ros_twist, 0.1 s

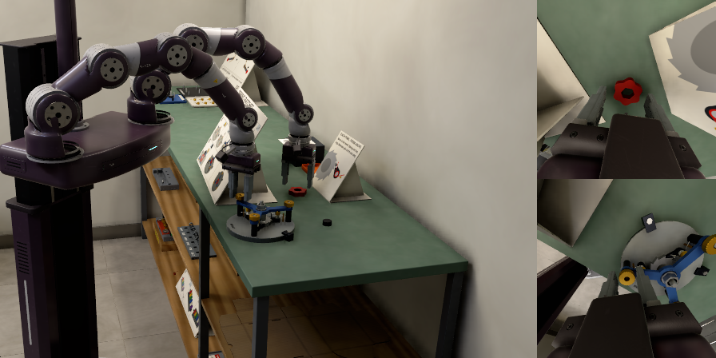R 339 221 77, 0 0 -100, 100 3 0, 34. L 392 499 40, 1 1 -100, 99 16 1, 69. Base. Camera 1165 -1319 756, -41 85 -34, 89 45 4

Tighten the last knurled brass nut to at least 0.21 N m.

right_twist: {linear: {x: 0.000, y: 0.000, z: 0.000}, angular: {x: 0.00, y: 0.02, z: 2.16}}
right_gripper: {position: 0.034}
left_twist: {linear: {x: 0.000, y: 0.000, z: 0.000}, angular: {x: 0.00, y: 0.00, z: 0.00}}
left_gripper: {position: 0.069}
cmd_vel: {linear: {x: 0.000, y: 0.000}, angular: {z: 0.00}}
